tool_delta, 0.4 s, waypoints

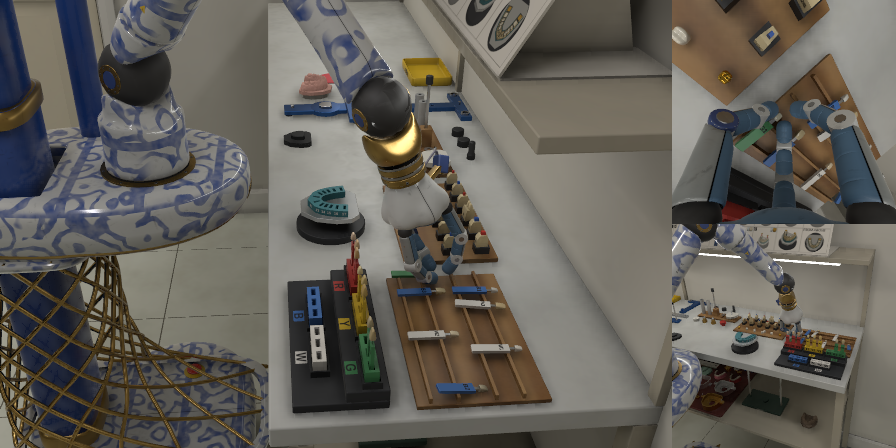R 142 568 826, 34 94 -2, 43 -17 -89, 15, tips 0 -15 147, 13 8 147, -13 8 147. Base. Camera 596, 0 52 86, 100 0 0

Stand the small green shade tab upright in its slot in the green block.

R498498506500500500494t500505500i496497500m504497500 B500500500
